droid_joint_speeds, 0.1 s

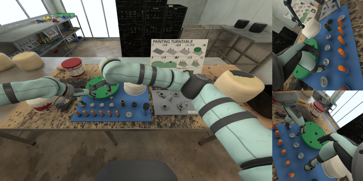R joints 89 17 -61 93 84 -99 96, 460 143 1010, -8 7 -99, 89 45 -4, 81, tips 13 -10 103, 20 89 104, 5 90 105. L joints 73 92 -81 118 106 -37 0, 456 275 928, 0 0 -100, -67 74 0, 37, tips 12 -15 104, 20 -65 105, 5 -64 105. Torso joints 240. Base. Head 0 40. Camera 146 3 1364, 67 0 -74, 0 -100 0

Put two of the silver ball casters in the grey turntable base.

[0.14, -0.14, -0.21, -0.11, -0.13, -0.04, 0.06, 0.00, 0.000, 0.000, 0.000, 0.000, 0.000, 0.000, 0.000, 0.000, 0.000, -0.04, -0.05, -0.03, -0.04, -0.05, 0.04, -0.01, 0.54, 0.000, 0.000, 0.000, 0.000, 0.000, 0.000, 0.000, 0.000, 0.000, 0.019, 0.000, 0.000, 0.00, 0.00, 0.00]
